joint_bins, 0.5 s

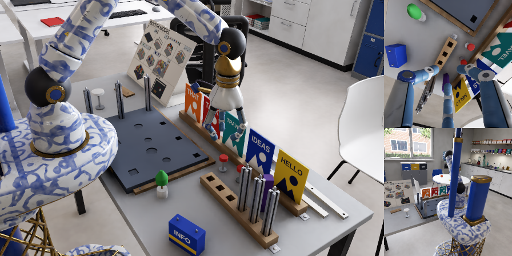R joints -5 36 -54 101 33 61 -61, 440 -258 214, 1 0 -100, 100 -1 1, 42, tips 0 -29 146, 25 14 147, -25 14 147. Torso joints 576. Base. Camera -68 -880 735, 46 71 -54, 84 -54 2

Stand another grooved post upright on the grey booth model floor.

188 160 140 71 139 154 102 75 128 128 128 128 128 128 128 128 128 129 128 128 128
